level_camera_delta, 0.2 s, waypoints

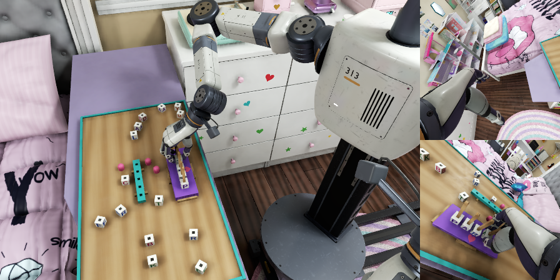R -92 740 641, 0 100 0, -96 0 -27, 18, tips 15 31 124, 21 64 125, 4 64 125, -13 59 121, -28 61 109. L 177 453 105, 0 100 0, 77 0 64, 96, tips 15 12 123, 21 -106 124, 4 -106 125, -13 -107 122, -28 -104 102. Base. Camera 1546, 1 72 70, 100 -1 0

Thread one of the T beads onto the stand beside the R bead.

R500509500500500500486t501510497i500493498m500496499r500500500 L500500500 B500500500
